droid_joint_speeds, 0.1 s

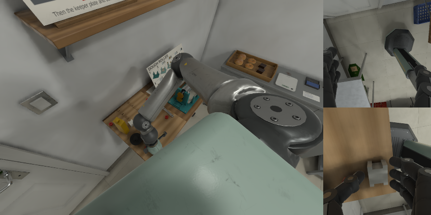R joints 75 23 -122 120 -63 -26 -6, 271 -109 38, -9 -1 -100, -98 -17 9, 42, tips 0 -31 145, 23 29 146, 0 29 146, -23 29 147. L joints 21 146 -7 115 -83 57 -166, 294 470 577, 0 -2 -100, 0 -100 2, 126, tips 0 76 145, 23 -74 147, 0 -74 147, -23 -74 147. Torso joints 933. Base. Head -36 56. Camera 111 -40 767, 45 -33 -83, -59 -81 0

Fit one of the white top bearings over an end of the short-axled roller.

[0.00, 0.00, 0.00, 0.00, 0.00, 0.00, 0.00, 0.71, 0.000, 0.036, -0.003, 0.000, -0.046, -0.001, 0.000, -0.046, -0.002, 0.000, -0.030, 0.000, 0.00, 0.00, 0.00, 0.00, 0.00, 0.00, 0.00, 0.00, 0.000, 0.000, 0.000, 0.000, 0.000, 0.000, 0.000, 0.000, 0.000, 0.000, 0.000, 0.000, 0.000, 0.000, 0.000, 0.00, 0.00, 0.00]
